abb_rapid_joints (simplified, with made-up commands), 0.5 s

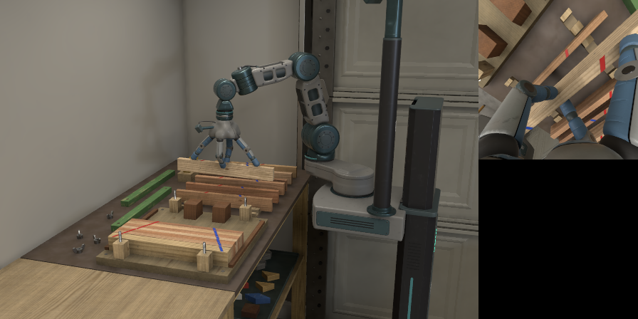R joints 30 -67 8 103 2 68 121, 494 125 161, 2 0 -100, 7 -100 0, 11, tips 0 -14 156, 118 0 143, 0 16 157, -118 0 143. Torso joints 583. Base. Camera -253 1741 679, 38 -88 -27, -92 -39 -1
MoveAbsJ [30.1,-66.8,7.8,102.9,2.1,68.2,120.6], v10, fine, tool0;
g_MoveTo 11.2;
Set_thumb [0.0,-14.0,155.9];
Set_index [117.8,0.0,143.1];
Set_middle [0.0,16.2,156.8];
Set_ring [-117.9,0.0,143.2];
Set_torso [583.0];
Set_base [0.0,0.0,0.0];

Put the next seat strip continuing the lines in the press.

MoveAbsJ [15.2,-64.8,15.5,93.5,4.0,69.6,131.2], v300, fine, tool0;
g_MoveTo 0.4;
Set_thumb [0.0,9.0,140.8];
Set_index [111.4,0.0,147.7];
Set_middle [0.0,-21.7,127.8];
Set_ring [-111.1,0.0,148.1];
